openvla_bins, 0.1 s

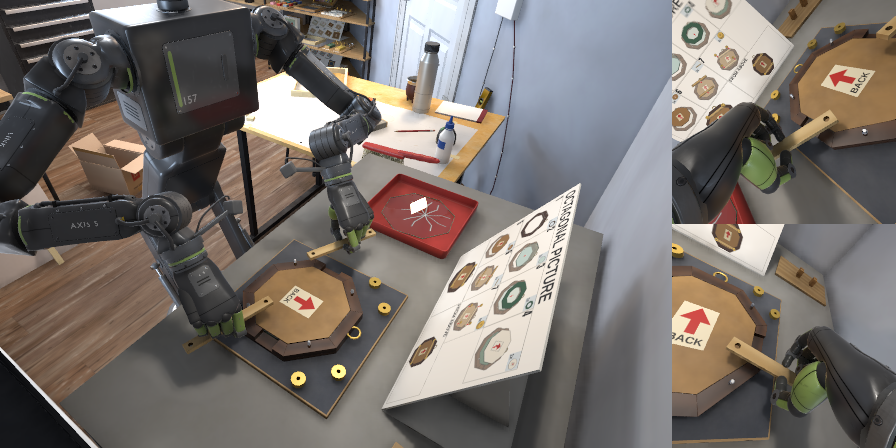R -183 178 674, 0 74 67, 63 52 -57, 7, tips 18 29 107, 18 58 108, 6 44 64, -10 42 58, -22 41 53. L 16 48 844, -5 77 63, -52 -56 64, 6, tips 17 -32 106, 18 -61 108, 7 -45 65, -10 -42 57, -22 -41 52. Base. Camera 632, 4 -77 -64

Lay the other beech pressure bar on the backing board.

136 118 141 129 118 121 0 128 128 128 128 128 128 128 128 128 128 128 128 128 128 128 126 142 111 128 116 119 0 128 128 128 128 128 128 128 128 128 128 128 128 128 128 128 128 128 128
